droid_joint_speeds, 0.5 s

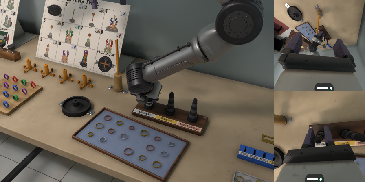R joints -2 36 -89 90 -46 -64 -64, 137 -190 64, 63 -2 -78, -3 -100 0, 29. L joints 23 20 -62 118 46 -102 117, 279 13 319, -20 -18 -96, 67 -74 0, 94. Torso joints 727. Base. Camera -669 -430 670, 77 27 -57, 34 -94 0

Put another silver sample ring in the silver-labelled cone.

[-0.06, 0.00, -0.02, 0.01, -0.07, -0.04, 0.04, 0.63, 0.00, 0.00, 0.00, 0.00, 0.00, 0.00, 0.00, 0.00, 0.000, 0.000, 0.000, 0.000]
